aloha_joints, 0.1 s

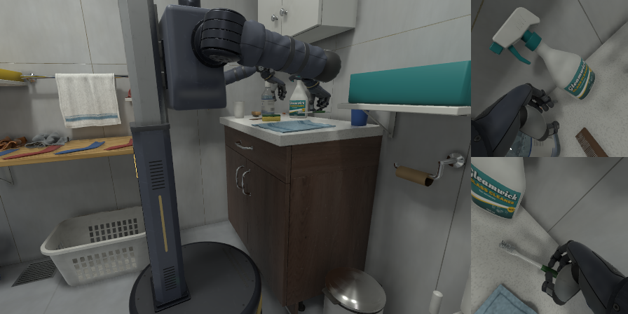R joints 78 5 -79 70 44 -74 58, 657 59 903, 1 0 -100, 99 13 1, 3, tips 17 34 106, 19 58 108, 6 44 65, -10 41 58, -21 42 52. L joints 64 56 -51 93 49 -70 22, 649 366 971, 14 17 -98, -99 10 -13, 30, tips 15 -24 124, 21 -69 125, 4 -69 125, -12 -70 122, -27 -72 109. Torso joints 639. Base. Camera -173 -810 1000, 40 88 -26, 91 -42 -3
[1.111, 0.980, -0.885, 1.629, 0.862, -1.223, 0.389, 0.31, 0.015, -0.024, 0.124, 0.021, -0.069, 0.125, 0.004, -0.069, 0.125, -0.012, -0.070, 0.122, -0.027, -0.072, 0.109, 1.366, 0.092, -1.381, 1.216, 0.773, -1.286, 1.020, 0.03, 0.017, 0.034, 0.106, 0.019, 0.058, 0.108, 0.006, 0.044, 0.065, -0.010, 0.041, 0.058, -0.021, 0.042, 0.052, 0.639, 0.000, 0.000, 0.000]

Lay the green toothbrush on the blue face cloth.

[1.111, 0.980, -0.885, 1.630, 0.862, -1.223, 0.389, 0.31, 0.015, -0.024, 0.124, 0.021, -0.069, 0.126, 0.004, -0.069, 0.125, -0.012, -0.070, 0.122, -0.027, -0.072, 0.109, 1.360, 0.146, -1.368, 1.299, 0.821, -1.260, 0.920, 0.00, 0.017, 0.037, 0.104, 0.019, 0.054, 0.106, 0.006, 0.044, 0.065, -0.010, 0.041, 0.058, -0.021, 0.042, 0.052, 0.639, 0.000, 0.000, 0.000]
